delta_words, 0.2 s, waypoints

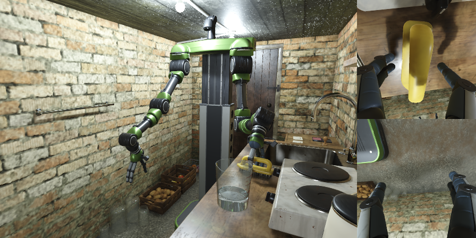R -236 522 1202, 0 100 0, -47 0 -88, 126, tips 0 -75 146, 12 74 147, -12 74 147. L 343 376 949, -4 100 -8, -64 -9 -77, 89, tips 0 54 146, 12 -53 147, -12 -53 147. Camera 1326, 0 16 99, 100 1 0

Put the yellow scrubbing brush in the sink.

R right 0 tipaway 0 L right 1 down 11 tipaway 0 open 1t500500500i500500500m500500500
